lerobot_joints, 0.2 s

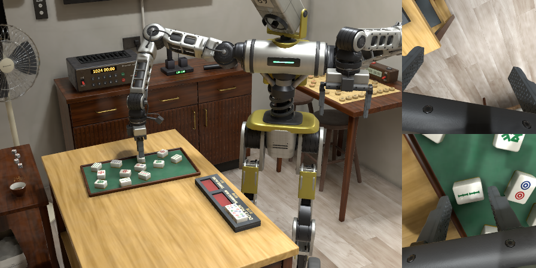R joints 28 105 -71 105 -85 46 -116, 236 -532 52, 0 0 -100, 90 44 0, 48. L joints 122 32 -107 74 -65 98 -140, 506 198 377, 0 0 -100, 0 100 0, 110. Torso joints 448. Base. Camera 1840 98 903, -88 -21 -42, -22 97 -2
{"right_j1.pos": 27.7, "right_j2.pos": 105.4, "right_j3.pos": -71.0, "right_j4.pos": 104.9, "right_j5.pos": -85.1, "right_j6.pos": 46.1, "right_j7.pos": -116.0, "right_grip.pos": 44, "left_j1.pos": 121.7, "left_j2.pos": 32.1, "left_j3.pos": -106.7, "left_j4.pos": 73.8, "left_j5.pos": -64.8, "left_j6.pos": 98.4, "left_j7.pos": -140.3, "left_grip.pos": 100, "t1.pos": 448.0, "forward.pos": 0.0, "left.pos": 0.0, "turn_left.pos": 0.0}

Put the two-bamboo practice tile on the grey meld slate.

{"right_j1.pos": 26.7, "right_j2.pos": 103.2, "right_j3.pos": -71.9, "right_j4.pos": 103.2, "right_j5.pos": -86.4, "right_j6.pos": 44.4, "right_j7.pos": -115.4, "right_grip.pos": 44, "left_j1.pos": 121.8, "left_j2.pos": 32.2, "left_j3.pos": -106.7, "left_j4.pos": 73.9, "left_j5.pos": -64.8, "left_j6.pos": 98.4, "left_j7.pos": -140.3, "left_grip.pos": 100, "t1.pos": 448.0, "forward.pos": 0.0, "left.pos": 0.0, "turn_left.pos": 0.0}
